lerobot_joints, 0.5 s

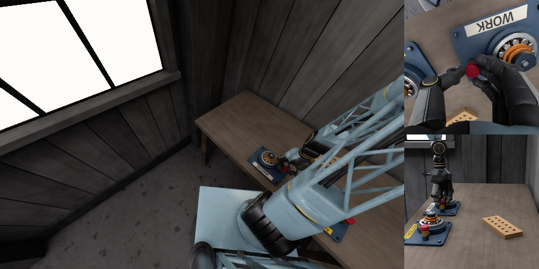R joints 48 21 8 143 -10 17 -56, 354 -255 935, 0 0 -100, 91 42 0, 28, tips 0 -24 174, 30 14 175, 0 27 178, -30 14 175. Torso joints 548. Base. Camera 12 209 1690, 58 5 -81, 9 -100 0
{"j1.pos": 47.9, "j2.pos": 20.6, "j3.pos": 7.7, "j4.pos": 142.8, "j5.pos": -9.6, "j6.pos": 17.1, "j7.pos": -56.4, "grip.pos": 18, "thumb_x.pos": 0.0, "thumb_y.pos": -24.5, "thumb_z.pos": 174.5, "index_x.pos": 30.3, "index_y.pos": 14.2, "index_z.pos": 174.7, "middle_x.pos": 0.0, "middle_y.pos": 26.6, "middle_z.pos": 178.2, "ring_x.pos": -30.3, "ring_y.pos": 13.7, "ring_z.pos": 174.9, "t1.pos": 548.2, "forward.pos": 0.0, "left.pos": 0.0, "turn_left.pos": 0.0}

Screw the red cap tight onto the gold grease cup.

{"j1.pos": 32.6, "j2.pos": 20.6, "j3.pos": -8.8, "j4.pos": 142.8, "j5.pos": 9.9, "j6.pos": 17.0, "j7.pos": -10.8, "grip.pos": 9, "thumb_x.pos": 0.0, "thumb_y.pos": -18.9, "thumb_z.pos": 173.6, "index_x.pos": 30.3, "index_y.pos": 18.7, "index_z.pos": 176.6, "middle_x.pos": 0.0, "middle_y.pos": 18.5, "middle_z.pos": 176.6, "ring_x.pos": -30.3, "ring_y.pos": 18.1, "ring_z.pos": 176.7, "t1.pos": 548.2, "forward.pos": 0.1, "left.pos": 0.0, "turn_left.pos": 0.0}
